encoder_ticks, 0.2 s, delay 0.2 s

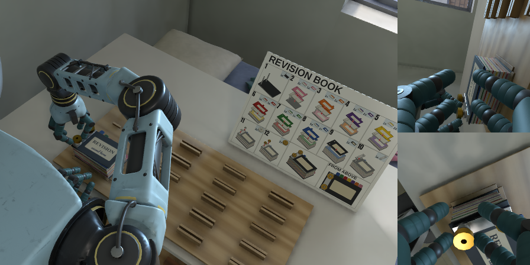R joints 98 -19 -111 69 106 -71 113, 376 166 91, 0 0 -100, 88 -47 1, 29, tips 19 -23 131, 19 22 131, -19 18 130, -19 -19 130. L joints 10 32 -104 127 -82 -98 97, 266 45 105, 99 -7 -10, -11 -17 -98, 17, tips 19 17 131, 19 -16 131, -19 -16 131, -19 16 131. Torso joints 672. Base. Camera -67 -373 897, 60 24 -77, 47 -88 9
3163,1826,782,2836,3253,1241,3331,29,19,-23,131,19,22,131,-19,18,130,-19,-19,130,2164,2412,867,3491,1112,929,3157,17,19,17,131,19,-16,131,-19,-16,131,-19,16,131,672,0,0,2048

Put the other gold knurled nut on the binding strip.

3145,1837,808,2875,3211,1229,2805,29,19,-22,131,19,22,131,-19,21,131,-19,-22,131,2164,2411,868,3491,1112,929,3157,17,19,17,131,19,-16,131,-19,-16,131,-19,16,131,672,0,0,2048
